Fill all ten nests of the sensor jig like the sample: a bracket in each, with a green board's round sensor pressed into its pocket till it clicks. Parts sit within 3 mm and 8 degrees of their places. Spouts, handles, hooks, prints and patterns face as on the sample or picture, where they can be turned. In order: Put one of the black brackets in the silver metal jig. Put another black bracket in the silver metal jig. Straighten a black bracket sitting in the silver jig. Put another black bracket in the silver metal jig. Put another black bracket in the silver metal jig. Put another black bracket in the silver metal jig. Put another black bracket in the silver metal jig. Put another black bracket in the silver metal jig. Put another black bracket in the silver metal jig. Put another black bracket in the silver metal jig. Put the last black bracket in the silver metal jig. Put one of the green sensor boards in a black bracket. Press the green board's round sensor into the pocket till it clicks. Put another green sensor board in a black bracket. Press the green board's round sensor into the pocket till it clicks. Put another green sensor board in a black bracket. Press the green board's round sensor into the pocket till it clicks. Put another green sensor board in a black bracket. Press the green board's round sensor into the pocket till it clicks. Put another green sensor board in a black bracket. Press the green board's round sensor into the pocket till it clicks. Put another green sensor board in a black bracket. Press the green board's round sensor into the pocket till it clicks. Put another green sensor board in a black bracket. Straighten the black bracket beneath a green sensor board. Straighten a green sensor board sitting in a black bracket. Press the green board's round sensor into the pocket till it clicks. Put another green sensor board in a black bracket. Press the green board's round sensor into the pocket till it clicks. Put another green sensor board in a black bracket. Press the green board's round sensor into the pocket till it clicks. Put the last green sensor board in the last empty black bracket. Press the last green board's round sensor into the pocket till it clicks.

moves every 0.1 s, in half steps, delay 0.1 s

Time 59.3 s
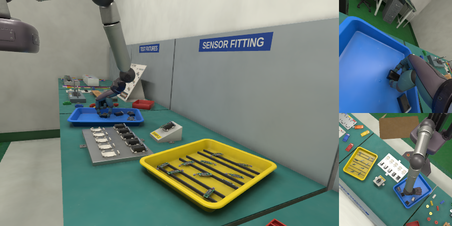C514 R423571511501600507400500509014t515525624i515565625m507544566r491540558l479540553e430440478

R499470498
R503440486500504500500m500501498r499501499l500501499e502446482
R510414464500508500500e508418465
R524412427499518503500
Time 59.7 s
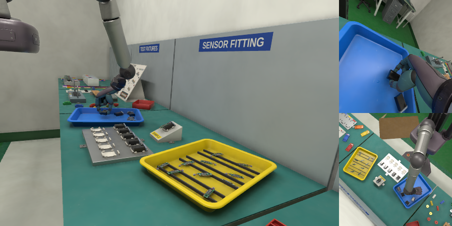C514 R424563509501600507401500511015t515525624i515565625m507545563r490541557l478541551e430432475

R537436386499528503500r500502499l500501499
R547468357497536503500
R552488342497540503500e566466403
R553496337497540503500e568478396
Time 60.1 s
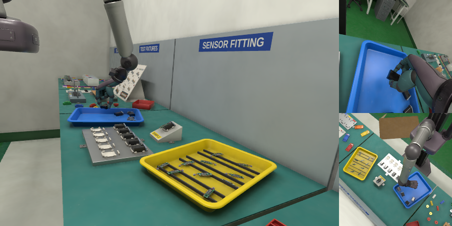C514 R430555492501600506404499527015t515525624i515565625m507545563r490543556l478542551e435422466

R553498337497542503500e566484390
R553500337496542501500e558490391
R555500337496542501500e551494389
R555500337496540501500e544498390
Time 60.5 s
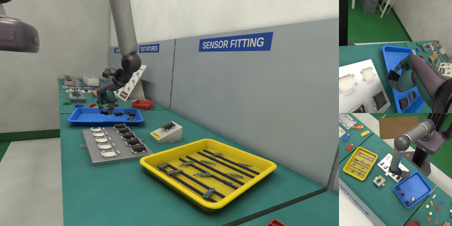C514 R439555464500600504413498549015t515525624i515565625m507545563r490543556l478542550e446418447

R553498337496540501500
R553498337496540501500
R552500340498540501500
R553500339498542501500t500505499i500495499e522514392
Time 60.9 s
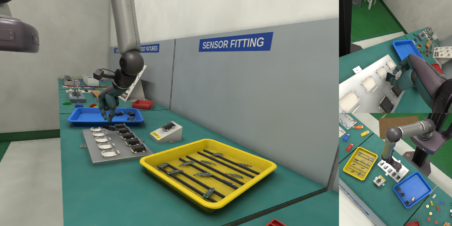C514 R450555433500600502430499571000t516535622i517556623m507545563r490543556l478542550e454418424

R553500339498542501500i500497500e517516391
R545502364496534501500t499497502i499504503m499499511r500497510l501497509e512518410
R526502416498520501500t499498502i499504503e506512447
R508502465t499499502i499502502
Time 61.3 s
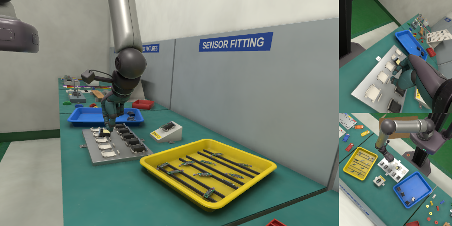C514 R457555411500600501445499583000t515535623i516557624m506543569r490541561l479540555e456421411

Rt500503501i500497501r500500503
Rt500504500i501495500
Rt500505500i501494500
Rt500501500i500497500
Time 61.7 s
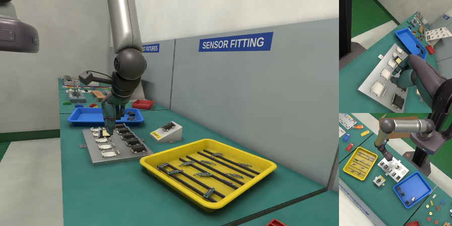C514 R458556408500600501446499584000t515537624i516555626m506544574r490540566l479539559e457422408

R496498506497494499500t500486500i499516500
R494498513492486496500t500473500i499526500
R486498526481470494500
R480500539470454494500i499516499
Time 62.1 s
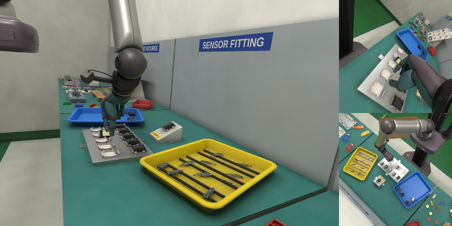C514 R457555409501600499442501582022t515521625i516571626m506544574r490540566l479539559e456421409

R475500552462440495500
R472500557456434497500
R472500562453430500500
R471500560450430504500
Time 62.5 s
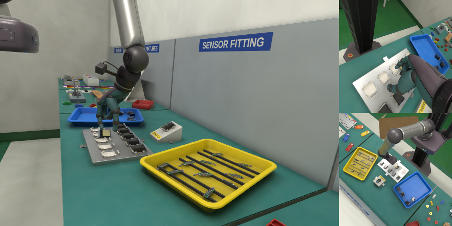C514 R453556418508597475416520550036t515512624i515582625m506544574r490540566l479539559e450419440

R471502560448432509500e402550701
R471502560447434513500e373578705
R471502560444438516500e346610700
R474502561444440521500e329632677
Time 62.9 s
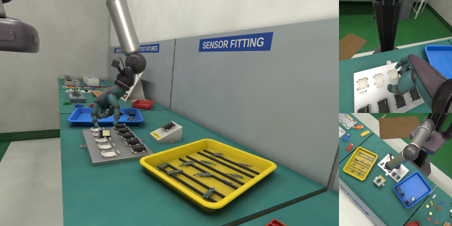C514 R450556427515588455404523513036t515511624i515582625m506544574r490540566l479539559e438425465

R473504559444444523500e329644638
R476508556446448527500e337656601
R479520542457460522500e373646560
R486536526471474515500e417624529
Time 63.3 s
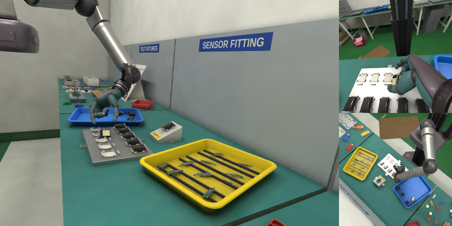C514 R445556437523571433404505472036t515511624i515582625m506544574r490540566l479539559e404455494

R493538509486488507500e454582509
hold
hold
hold
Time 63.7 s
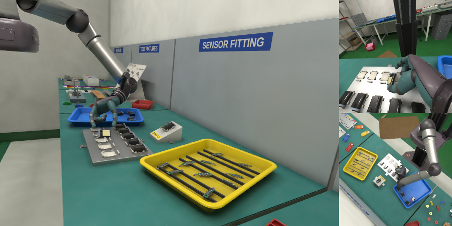C514 R444561438524567430406500467036t515511624i515582625m506544574r490540566l479539559e398465495

R499500498
hold
R499502498
R502510493500498500500
R502520489501496502500e491528499
R503526486e489538498
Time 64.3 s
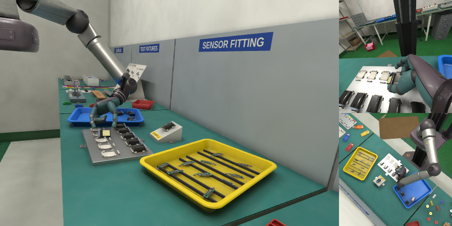C514 R445563438525567430406500466036t515511624i515582625m506544574r490540566l479539559e398467495

R503528486501496502500e486542497
R502524489e494530496
R501520491500498500500e500520496
R500512496
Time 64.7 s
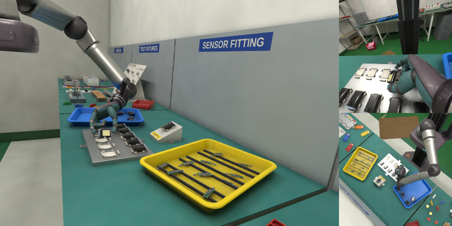C514 R445567436525567430406499465036t515511624i515582625m506544574r490540566l479539559e397472494

hold
hold
Rt500507500i500495500
hold
Rt500506500i500495500
